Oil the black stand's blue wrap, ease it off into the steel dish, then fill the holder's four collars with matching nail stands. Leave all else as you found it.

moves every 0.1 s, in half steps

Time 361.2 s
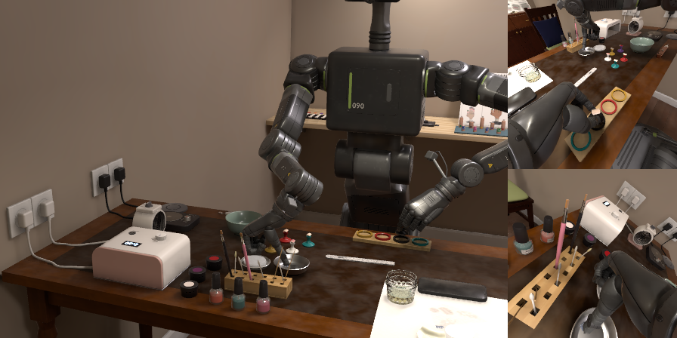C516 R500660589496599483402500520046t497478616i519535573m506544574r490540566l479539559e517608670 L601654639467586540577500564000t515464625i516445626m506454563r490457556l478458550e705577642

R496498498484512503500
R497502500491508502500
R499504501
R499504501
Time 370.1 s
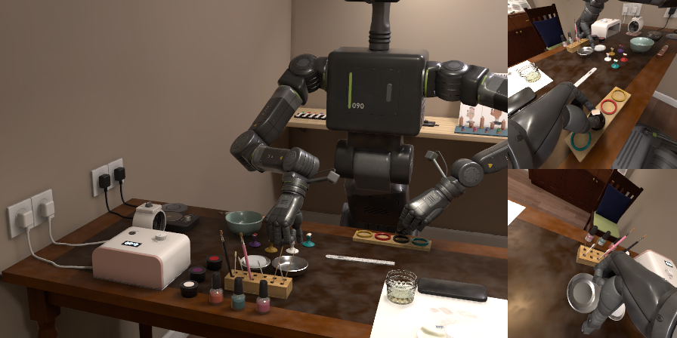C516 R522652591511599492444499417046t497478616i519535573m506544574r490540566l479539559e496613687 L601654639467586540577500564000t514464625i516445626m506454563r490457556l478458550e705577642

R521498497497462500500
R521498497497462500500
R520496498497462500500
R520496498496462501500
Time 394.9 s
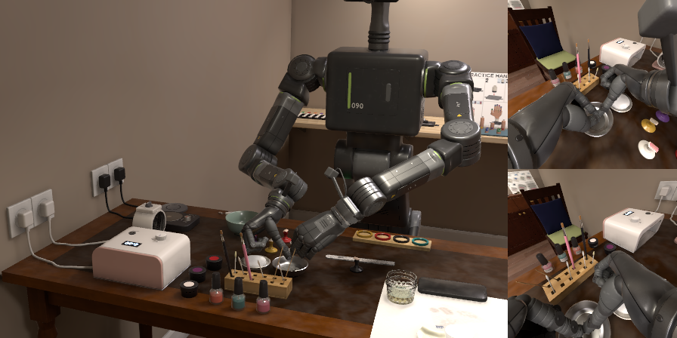C516 R504656588514574434402500480046t497478616i519535573m506544574r490540566l479539559e502627701 L524652594462581545576500565000t515461625i518450625m506456568r490459561l479460556e628590620

Lm500501503r500500503l500501502
Lt500494498i500504499m500500501r499500501l500500501
L497500497m500500499r499500499l500500499
L493504493500502500500
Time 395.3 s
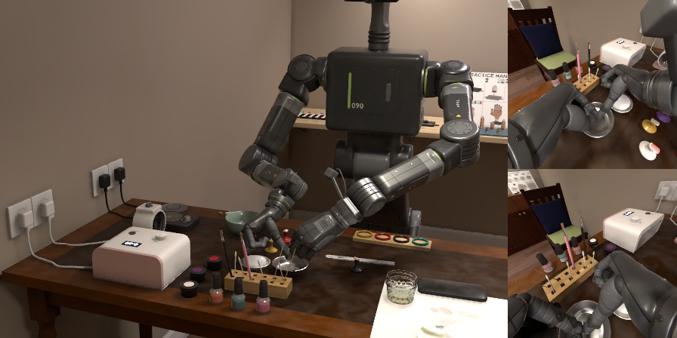C516 R504656588514574434402500480046t497478616i519535573m506544574r490540566l479539559e502627701 L523652593462581545576500564000t514460624i517449626m506456570r490459562l479460556e628591620

L492506491m500500498r500500498
L492506491t501496498
L495506497i501504498l500499499
L497502503i501503499
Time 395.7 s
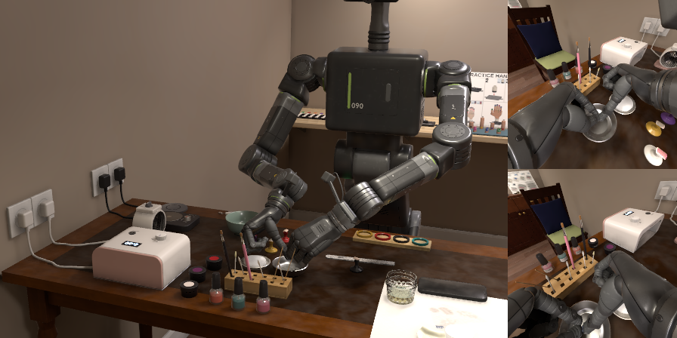C516 R504656588514574434402500480046t497478616i519535573m506544574r490540566l479539559e502627701 L521654592462581546577500564000t515460624i517449625m506456568r490459561l478460555e624593622

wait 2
Lt501492498i502509497
Lt501488496i502513495m500500498r500499498l501500498
Lm500500497r500499497l501499498
Lt501488496m500500497
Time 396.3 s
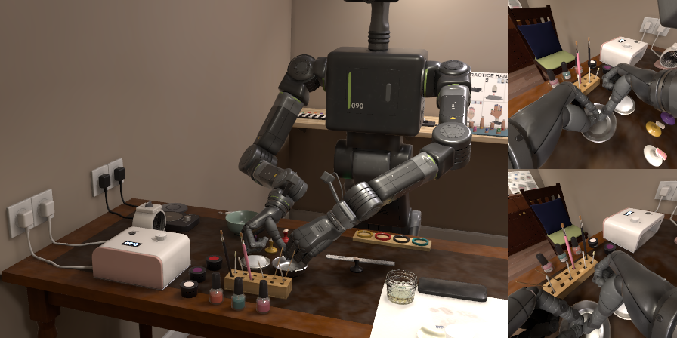C516 R504656588514574434402500480046t497478616i519535573m506544574r490540566l479539559e502627701 L521654592462581545577500564000t514459624i519450625m506456567r490458559l479459554e623593622

Li501512495m500500497r500499498l500499498
L503498503499500499500t502488496m500499498r500499498
L504498504i500513495m500499498l500500498
L505498506t502488496l500500499
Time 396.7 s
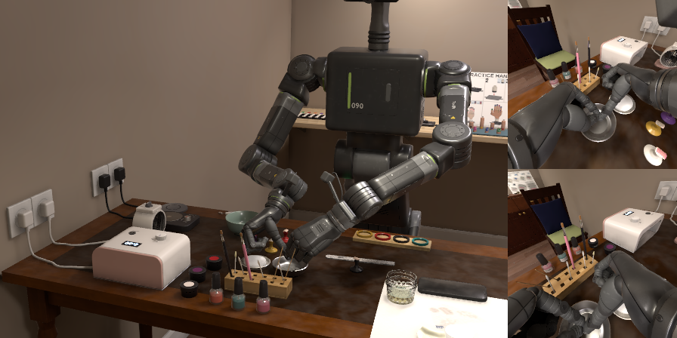C516 R504656588514574434402500480046t497478616i519535573m506544574r490540566l479539559e502627701 L521654592463581545577500564000t515458624i520450626m506455564r490458557l478458551e624593622

hold
hold
hold
L503496503
Lr500499499
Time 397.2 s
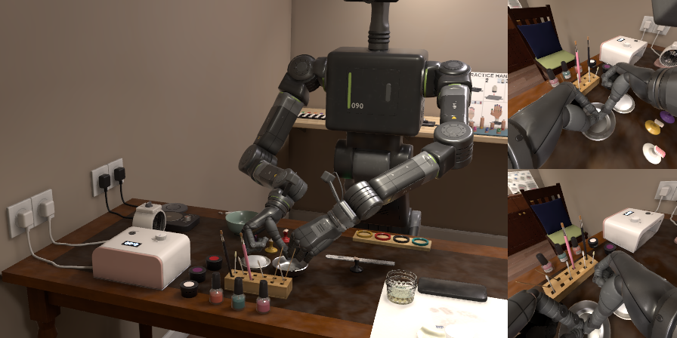C516 R504656588514574434402500480046t497478616i519535573m506544574r490540566l479539559e502627701 L522654592463581545577500564000t514459624i518451625m506455563r490457556l478458551e625592622

L503498503
hold
hold
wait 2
L500498503501498501500
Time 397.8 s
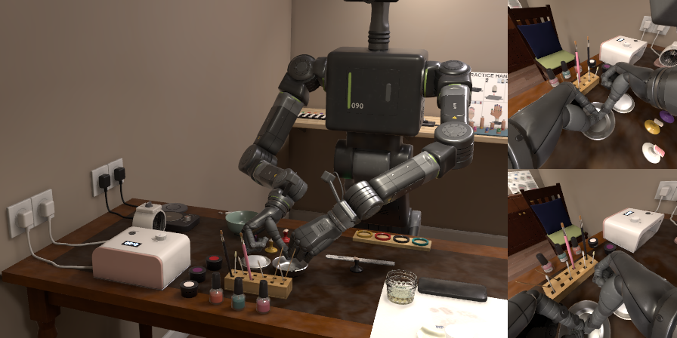C516 R504656588514574434402500480046t497478616i519535573m506544574r490540566l479539559e502627701 L522654593463581545577500564000t514459624i518451625m506455563r490457556l478458551e625592621

hold
L501498504
hold
hold
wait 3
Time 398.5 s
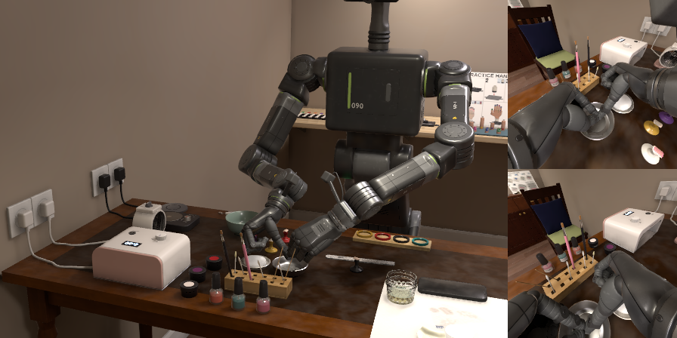C516 R504656588514574434402500479046t497478616i519535573m506544574r490540566l479539559e502627701 L522655593462581545576500565000t514459624i518451625m506455563r490457556l478458551e625593621

L500498503500502500500
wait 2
Lt502490497i501509497
Lt502493498i500506498m500500501r500501501l501500501
Lt502492498m500500502r500501502l501501502
Lt502490497i501508497
Lt502489497l500500501
